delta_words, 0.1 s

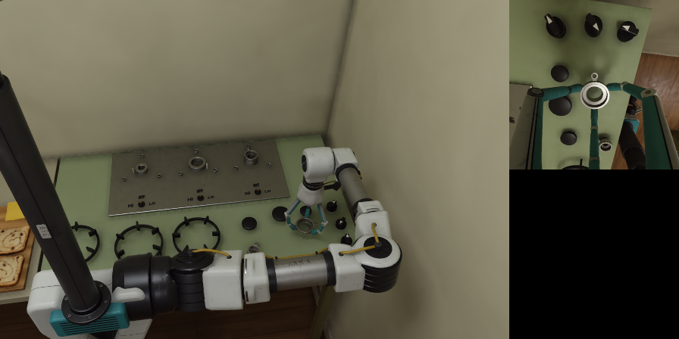R 193 1175 839, 0 100 0, -25 0 -97, 54, tips 0 -32 198, 29 18 199, -29 17 199. Base. Camera 1227, 2 74 67, 100 -3 0

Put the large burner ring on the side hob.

R left 58 up 21 away 47 cw 6 close 15t500517496i474485492m525485492 B500500500
